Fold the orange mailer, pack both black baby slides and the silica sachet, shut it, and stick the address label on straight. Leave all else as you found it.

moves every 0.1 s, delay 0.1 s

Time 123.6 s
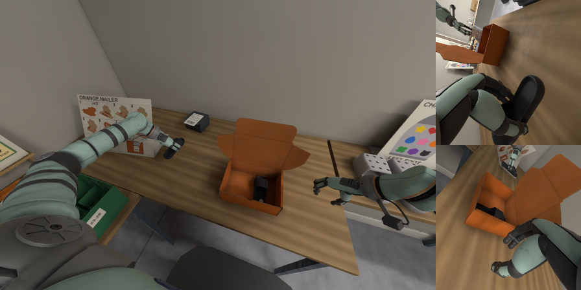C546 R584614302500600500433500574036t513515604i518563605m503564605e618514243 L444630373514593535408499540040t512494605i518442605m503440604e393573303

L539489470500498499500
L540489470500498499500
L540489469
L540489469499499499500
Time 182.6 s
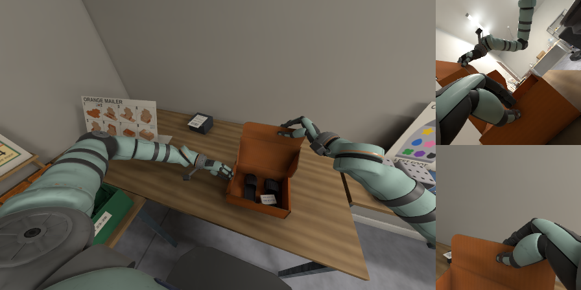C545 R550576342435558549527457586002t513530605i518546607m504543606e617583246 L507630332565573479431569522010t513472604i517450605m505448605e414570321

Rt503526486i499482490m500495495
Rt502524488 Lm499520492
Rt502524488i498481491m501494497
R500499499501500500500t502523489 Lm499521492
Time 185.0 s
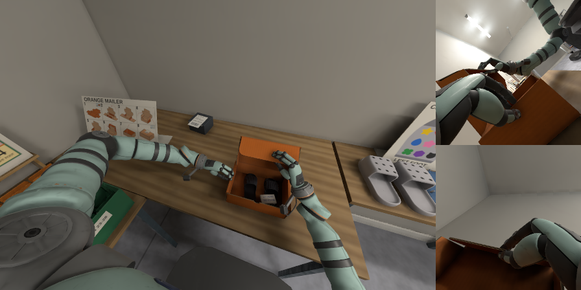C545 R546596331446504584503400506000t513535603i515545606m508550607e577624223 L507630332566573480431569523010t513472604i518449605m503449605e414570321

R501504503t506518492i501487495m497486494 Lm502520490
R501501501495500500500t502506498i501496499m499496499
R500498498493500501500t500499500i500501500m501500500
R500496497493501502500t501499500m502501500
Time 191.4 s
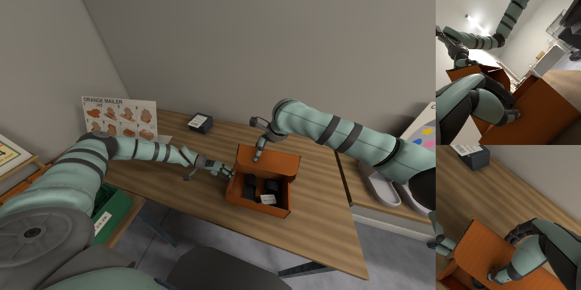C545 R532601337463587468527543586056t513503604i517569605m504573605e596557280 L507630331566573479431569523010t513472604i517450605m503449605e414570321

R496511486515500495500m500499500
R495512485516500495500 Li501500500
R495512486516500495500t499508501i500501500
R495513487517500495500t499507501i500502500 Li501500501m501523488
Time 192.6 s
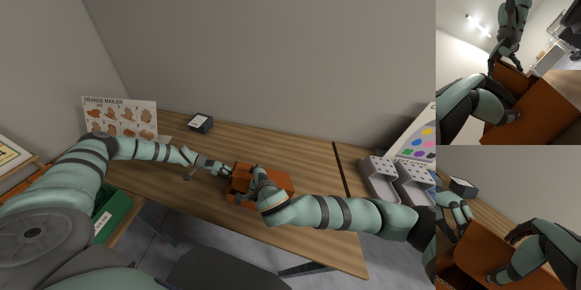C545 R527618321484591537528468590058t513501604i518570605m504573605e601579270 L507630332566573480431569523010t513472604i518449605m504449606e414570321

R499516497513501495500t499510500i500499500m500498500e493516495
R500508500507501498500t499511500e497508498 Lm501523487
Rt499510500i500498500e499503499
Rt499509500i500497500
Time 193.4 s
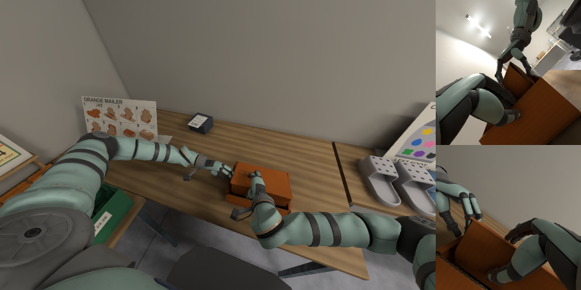C545 R526623319488587547527458586058t513503604i518572605m504576605e598586267 L507630332566572479431569523011t513472604i517449605m504449605e414570321

R498498493483500505500t500498500i500501500m500499500e504492503
R498499493482500506500t500499500m500498500e504490504 L497506501501498505500
R498502494482500505500t500497500i500499500m499496500e503490504 L493498501502496508500i501501500
R498505496482500505500t500496500i499505500m499496500 L491493501504493510500
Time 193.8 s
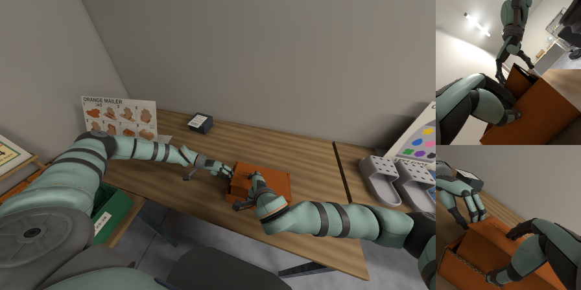C545 R525622315480595524530483594068t513500604i518577605m505585605e600583267 L506629331564574481429567523011t513472604i517449605m504449606e413569320

R499506498482500505500 L490490499506491512500m501510493
R499506497485500505500t500499500i500504500 L490488496507490514500m499487507
R500506497490500503500m499498501 L492488496507489514500i499499500m499483509
R501507498495500502500 L493489496508489513500m499483509
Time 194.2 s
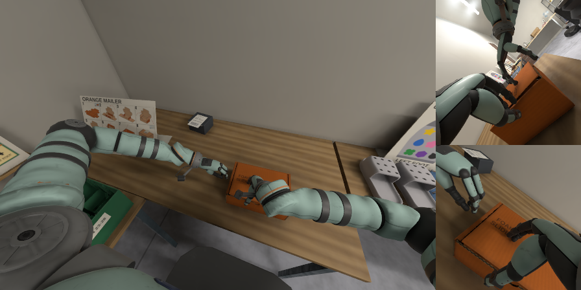C546 R525625312474596501530507595072t513497604i518581605m504582605e601580267 L502626331550586497415550517004t513472604i518450605m504462599e406559317

R501508498 L493491497508490513500
R501508498 L494494499505492510500
L498497500503496505500
hold
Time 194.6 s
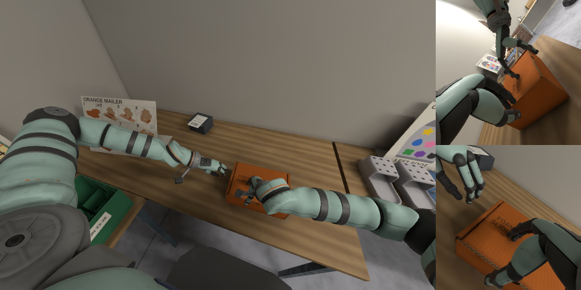C545 R525627313473596500530508595071t513498604i518581605m505582604e601580268 L498624331535593512407535509010t513472604i517449605m503449605e403549317

R500507498 L501499500
Rm498499502
Lt500501501i500498501
Rm497499503 Lt500509502i500489502m500506495
Rm497500503 Lt500522502i498476502m501515480
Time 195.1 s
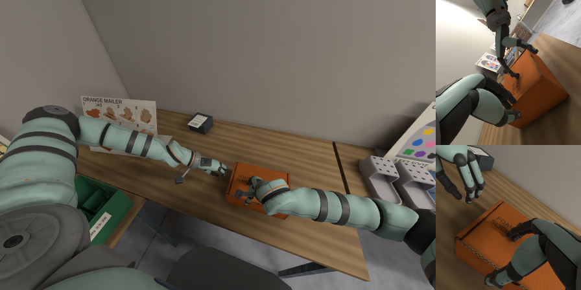C545 R525627313473596501530508595071t513498604i518581605m505581604e601580268 L498624331535593513406534509011t513472605i517448605m503449605e404549317

Lt500532499i496468498m502513467
Rm497500503 Lt500530497i496473496m501506467
Lm501501480
Rm496500503 Li499494498m500501491
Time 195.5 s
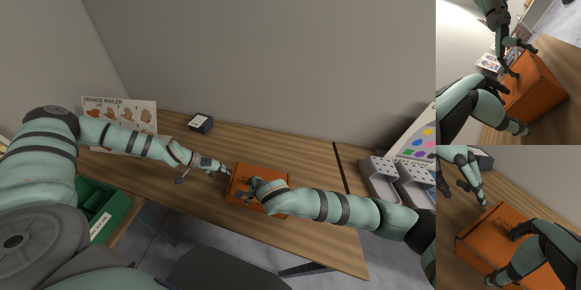C545 R525627313473596501530507595071t513498604i518581605m504581605e601580268 L498624331535593513406534509048t513501606i514417606m505464573e404549317

Lm500500495
hold
hold
hold
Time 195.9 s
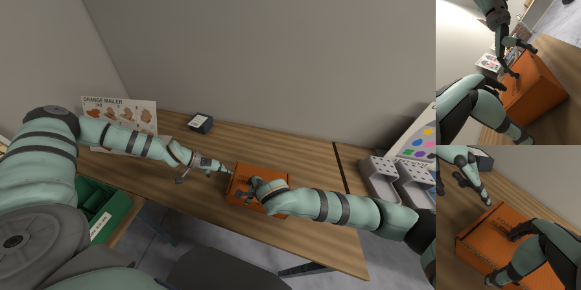C545 R525626313474596501530507595071t513498604i518581605m504581606e601580268 L498624331535593513406534509060t512510603i513411604m505463562e404549318

hold
Rm496501501
Rt500503500i500498500m497500501 Lt500499500i499503501
R502499499497498501500t500509500i500493500m499494500 L498497499502497504500t500494501i499512501
R503487500497496500500t500514500i500487500m500488500 L495494499505493509500t500489501i500517501
R505481503499491500500t499513500i500487500 L494492498507490512500t500485501i500514501
R507484505501485499500t499512500i500488500m501489499 L493491496508489513500t500487500i500512500
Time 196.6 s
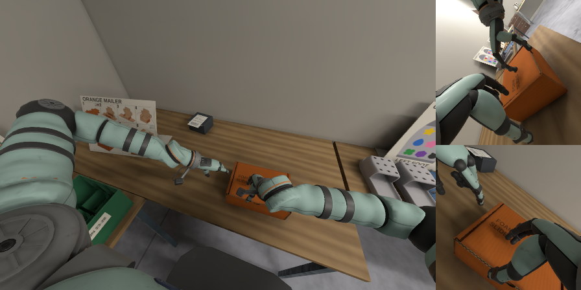C546 R525623313474597498525509596052t513508604i518571605m503573606e602578267 L496622331526595519403525504046t513502604i513425605m505463562e404545317

R508490507502483498500t500504500i500495500m500490500 L493491495508490514500t500488500i500513500
R508493507503483498500t500503500i500495500m500495500 L493492497508490514500t500487500i500512500
R509495508503483498500t500503500m500495500 L493492498508489513500t500488500i500505500
R509496508502483498500t500504500i500496500m500499500 L493492498507489513500t500501500
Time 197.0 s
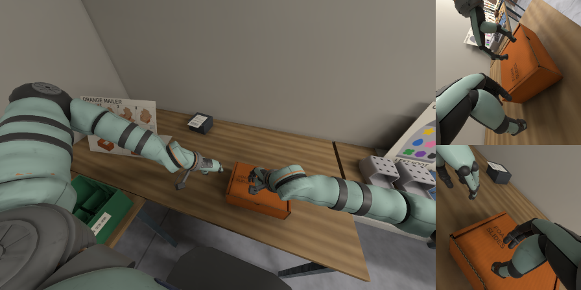C545 R529619317478597495500505600036t513515604i518563605m503564605e607573266 L492619331502594533401506489023t513487605i513439605m505463562e408536319

R508496508502483498500t500499500i500499500 L493493498507490514500t501491498i502513497m500500499
R508496507503483498500t500502500i500498500m500499500e507488497 L493493498508490514500t500499500i500502500m500500501
R509496507503482498500t500501500i500501500 L493493499508490514500t500496500
R508496507503482498500t500501500 L493493500508490514500t500493499i500504499m501500500
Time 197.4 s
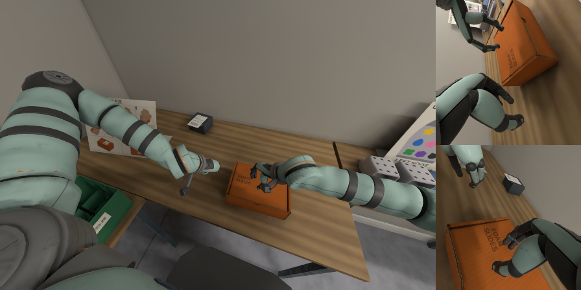C545 R533618320483598493473502596032t513517604i518560605m503562605e610568264 L488616331478588542404488473015t513481604i514445605m505464562e415532321

R508496507503483498500 L492494502509491514500t500501500i500498500m500500499
R508496507503483498500 L491494504509493515500t500500501m500500499
R508496507503483497500 L489495509508496515500i499496501e526491504
R508495507503483497500 L488497515508500515500m500500501
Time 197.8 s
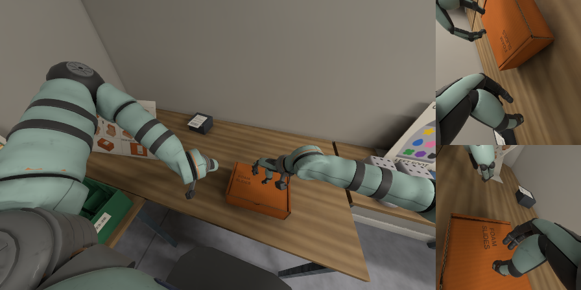C545 R536617324488599494448499586031t513517604i518561605m503561605e612564263 L483613333455574549412473460015t513480605i513442605m505464562e426529325

R508495507502482498500 L487499521507505515500
R507494508503482498500 L487500526505510514500t500500499
R507496507503483497500 L486502528504512513500
R507496507503483497500 L486502528504513512500
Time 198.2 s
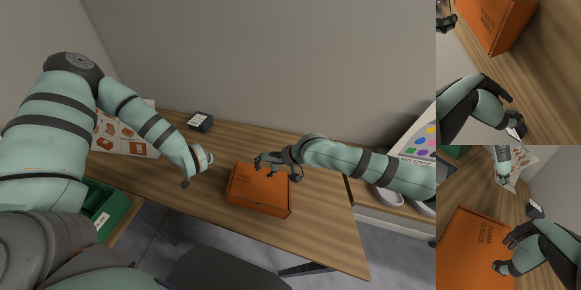C546 R540614327493600495427498569031t513517604i518561605m503561605e612560263 L476612344446558561416458466015t513480605i513442605m505464563e428525324

R507496507503483498500 L486502528504513512500
R508496507503482498500 L486502528504513512500e488505498
R508496507502482497500 L486501528504513512500e484508497
R508496507503483497500e491502507 L486501527504513512500e484510497
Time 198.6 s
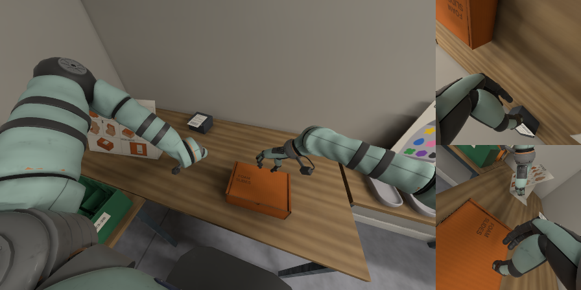C546 R544613332498600498411499546031t513517604i518561605m503561605e610562265 L470613358450544575420444479015t513480604i513442605m505464563e423528323

R505498504502488499500 L485502527504513512500e486510497
R502496501 L485500528504513512500e492504498
L486503527504513512500e490508498
L487500526505513512500e494507499
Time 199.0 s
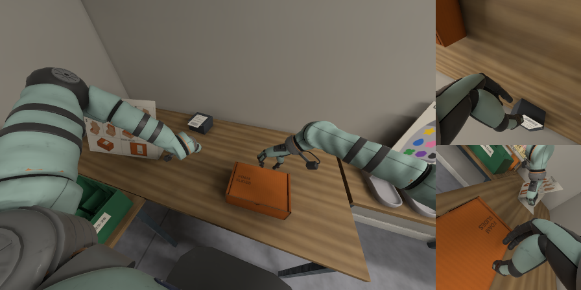C545 R546613334499600500406499533031t513517604i518561605m503561605e609564267 L465615371459531586429430491015t513480604i513442605m505464563e417532322

L489504524504513512500e498508501
Re499501501 L492503523504513511500e496509500
L494506519504514511500e498511501
L495507517505514511500
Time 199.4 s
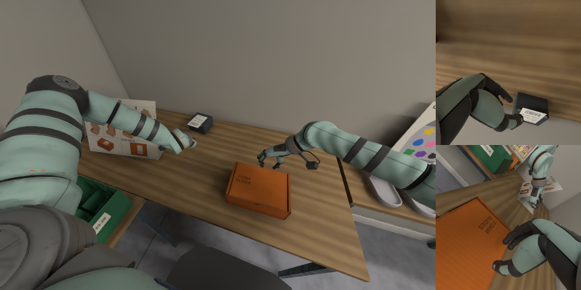C546 R546613333499600500406499534031t513517604i518561605m503561605e608563267 L460617383473519594442419500015t513480604i513442605m505464563e415534322

L496507516505514511500
L497507515504514511500
L498506515504514510500
L498507515504514510500e501512502
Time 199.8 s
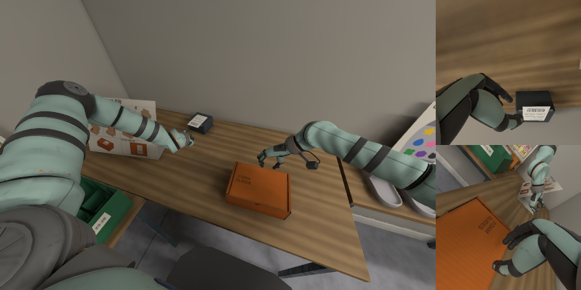C546 R546613333499600500406499534031t513517604i518561605m503561605e609563267 L459620391492509599457410505015t513480604i513442605m505464563e416537322

L497508516504514510500e500516502
L497507516505514511500
L497506515505514511500
L497507515504514511500
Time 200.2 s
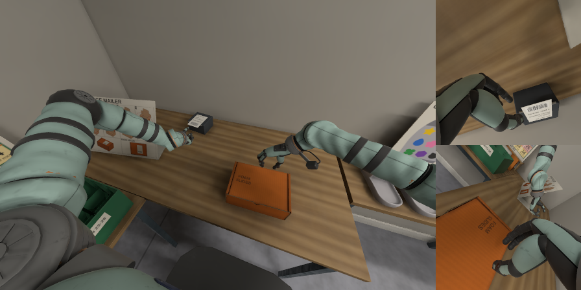C546 R546613333499600500406499534031t513517604i518561605m503561605e609563267 L459624399513503599474404506015t513480604i513442605m505464563e416542323

L498507516504514510500
L498506517505514510500
L498506516505514511500
L498506515504513511500
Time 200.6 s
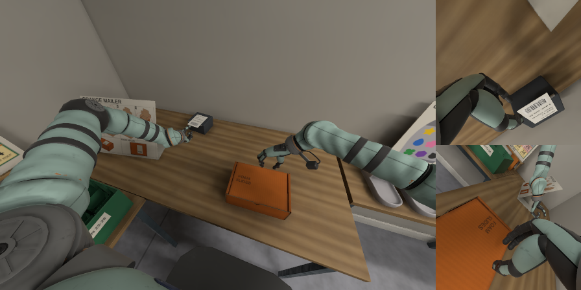C546 R546613333499600500406499534031t513517604i518561605m503561605e609563267 L458628407534500594491400503015t513480604i513442605m505464563e417548324

L498504510503509507500
L499500503
hold
L501497498500500500500
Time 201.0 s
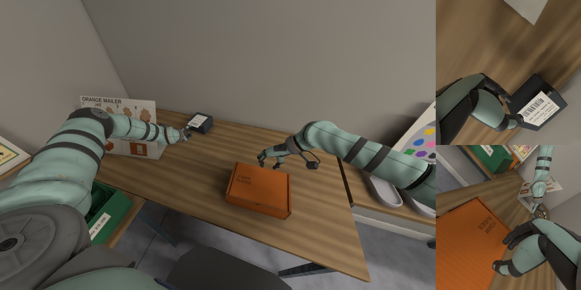C546 R546613333499600500406499534031t513517604i518561605m503561605e609563267 L458630410544500590500400500015t513480604i513442605m505464563e417554324

hold
hold
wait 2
R501498498500500499500
hold
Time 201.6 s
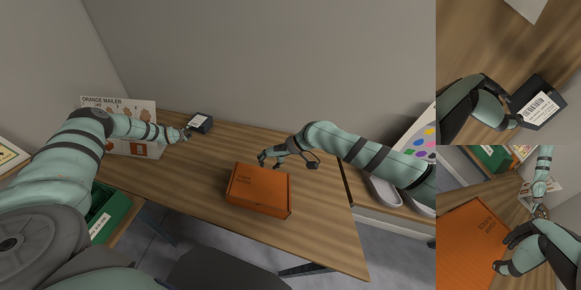C546 R546613333499600500406499534031t513517604i518561605m503561605e609563267 L458629410544500590500400501015t513480604i513442605m505464563e417554324

R501499498
R501499498
hold
L500498501t500497500i500502500
L500501509500501500500t500495499i501506499m500500499
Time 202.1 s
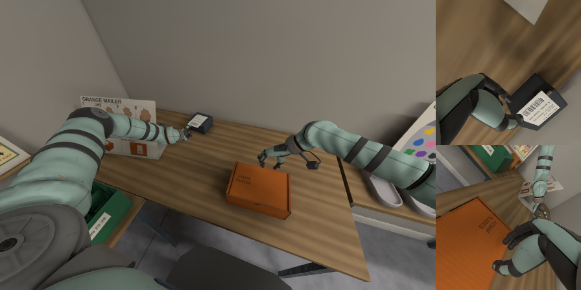C546 R546613333500600500406500534031t513517604i518561605m503561605e609562267 L458629410544500590500400501015t513480604i513442605m505464563e417554324

L500504516500502500500t500501500i500501500m500500499
L500503516t500498500i500503499
L502501514t501488497i502512496m500500499
L504499512501500500500t500499501i500499501m500500501
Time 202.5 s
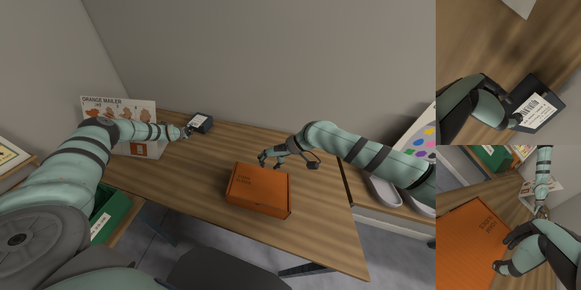C546 R546613333500600500406500534031t513517604i518561605m503561605e609562267 L458631417546501589500400501012t513478604i513445605m505464562e419562323

L505499508t500495499i500504499m500499500
L503498503t499506502i498493502m500500501
Li499496501
hold
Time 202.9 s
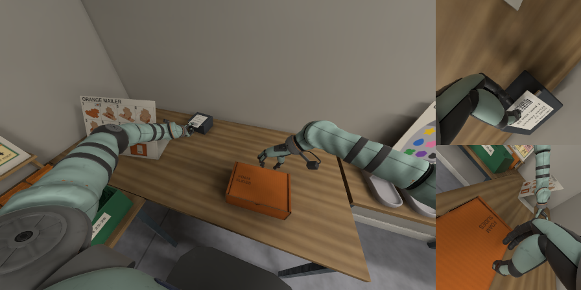C546 R546613333500600500406500534031t513517604i518561605m503561605e609562267 L460632421546500589500400500004t513473604i513449604m505463562e422567323

L501498498
Lt500495500i500504500
Lt500493500i500506500
hold
